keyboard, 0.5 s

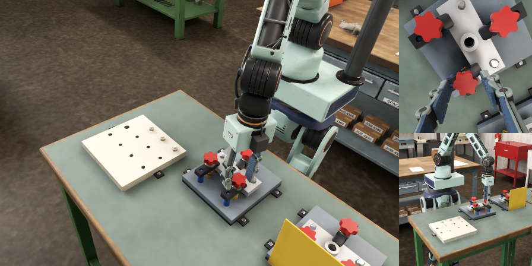R 137 578 522, 0 100 0, 90 0 44, 53. Base. Camera 1543, 4 65 76, 100 -7 0

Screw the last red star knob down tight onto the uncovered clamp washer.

> w1 q64
